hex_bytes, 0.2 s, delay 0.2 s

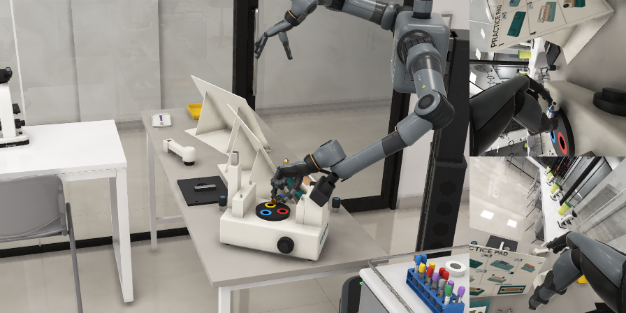R 154 566 2288, 0 100 0, -98 0 19, 96, tips 17 -13 122, 29 106 123, 6 107 125, -18 107 121. L 161 925 1851, -48 71 -51, 73 1 -68, 19, tips 17 -22 124, 26 -71 125, 6 -44 75, -13 -40 67. Base. Camera 1059, 1 39 92, 100 -2 0

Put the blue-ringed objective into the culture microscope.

800800800800800800000800800800800800800800800800800800800800800800800800800E978007D78017FC82B801800800800800800800800800800
